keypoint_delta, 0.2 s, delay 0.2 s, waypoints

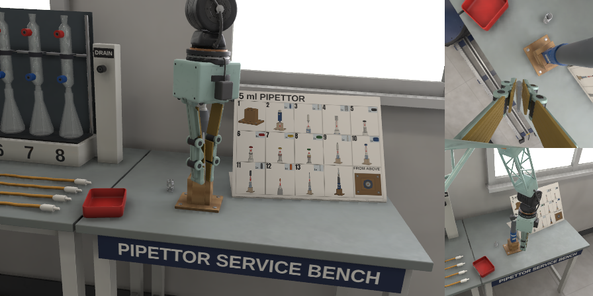R -28 303 823, -1 100 0, 71 1 70, 15. Base. Camera 430, 1 29 96, 100 -5 0

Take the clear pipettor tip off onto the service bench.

R499581493504500506500500493 B501500500
